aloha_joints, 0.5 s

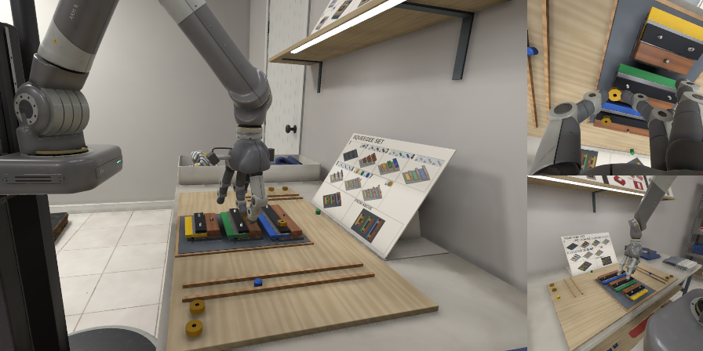R joints 26 26 11 115 -18 46 -133, 523 -126 96, 0 2 -100, -34 94 2, 20, tips 0 -23 176, 30 106 171, 0 20 178, -30 106 170. Torso joints 734. Base. Camera 449 -776 341, 16 96 -23, 99 -16 4
[0.445, 0.451, 0.197, 2.012, -0.311, 0.806, -2.315, 0.13, 0.000, -0.023, 0.176, 0.030, 0.106, 0.171, 0.000, 0.020, 0.178, -0.030, 0.106, 0.170, 0.734, 0.000, 0.000, 0.000]

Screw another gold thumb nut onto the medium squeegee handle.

[0.598, 0.460, 0.429, 2.046, -0.488, 0.831, -2.966, 0.03, 0.000, -0.019, 0.174, 0.030, 0.106, 0.171, 0.000, 0.014, 0.176, -0.030, 0.107, 0.170, 0.734, 0.000, 0.000, 0.000]
